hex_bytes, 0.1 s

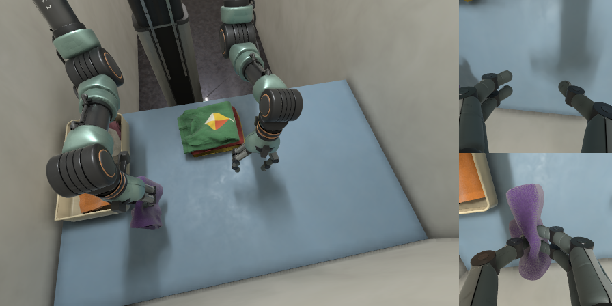R -223 554 110, 1 100 0, 99 -1 13, 3, tips 0 -13 144, 12 8 146, -12 8 145. L 64 603 221, -18 95 -23, 98 19 0, 63, tips 0 41 145, 12 -39 147, -12 -40 147. Base. Camera 760, 0 92 40, 100 0 0

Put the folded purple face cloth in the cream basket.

800800800800800800FFF8008008008008008008008008007FF7FC8018008008007FA8008008008008008008008008008087E6755
